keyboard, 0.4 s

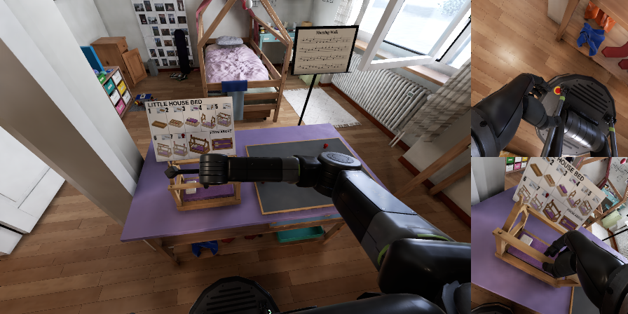R -106 510 358, -12 99 -2, -16 0 99, 16, tips 14 34 125, 21 60 128, 4 69 125, -12 60 121, -28 71 109. L -265 928 -43, 76 65 4, 62 -71 -34, 60, tips 15 -9 124, 21 -84 126, 4 -84 125, -12 -85 122, -28 -87 109. Base. Head -8 46. Camera 1438, 0 73 69, 100 0 0

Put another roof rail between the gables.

R> z19 thumb -1 -13 1 index 0 10 1 ring 0 8 0
